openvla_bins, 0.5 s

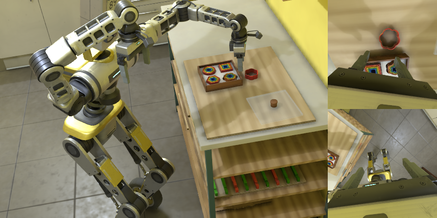R -89 -129 1509, 11 77 62, -52 58 -62, 110. L 348 -205 2080, 16 77 61, -18 63 -75, 70. Base. Camera 1247, -11 -77 -62

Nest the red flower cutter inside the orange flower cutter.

128 128 128 128 128 128 255 159 138 120 134 153 159 163 128 128 128
